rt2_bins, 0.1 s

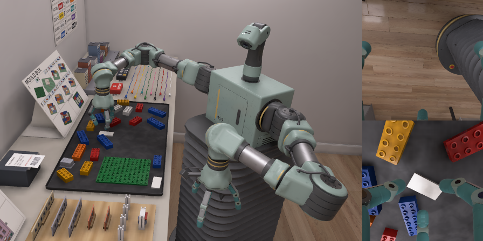R 411 -464 59, -1 0 -100, -81 58 0, 53, tips 0 -35 147, 30 18 147, -30 18 147. L 372 256 133, 0 0 -100, 0 -100 0, 142, tips 0 82 147, 71 -41 147, -71 -41 147. Base. Camera 926 828 843, -52 -71 -48, -83 55 8

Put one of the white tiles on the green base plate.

0 128 128 127 128 128 128 159 128 128 128 128 128 128 128 128 128 128 128 128 128 128 128 0 128 128 128 128 128 128 128 128 128 128 128 128
